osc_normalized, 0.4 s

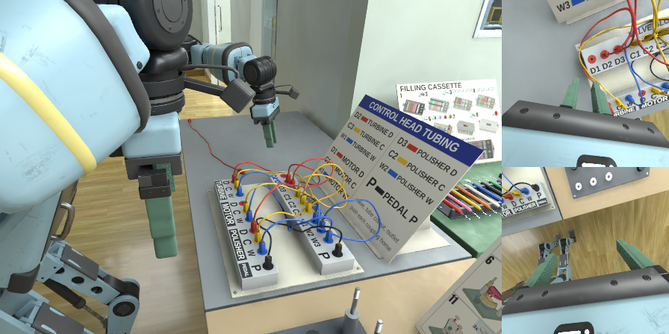R 299 -381 311, 0 0 -100, 0 -100 0, 110. L 583 157 144, 17 -10 -98, -53 -85 0, 23. Base. Camera 326 -694 525, 20 86 -47, 98 -22 1

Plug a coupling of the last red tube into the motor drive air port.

[0.000, 0.000, 0.000, 0.000, 0.000, 0.000, -1.00, -0.113, 0.156, 0.001, 0.096, 0.312, 0.735, 0.57, 0.000, 0.000, 0.000]
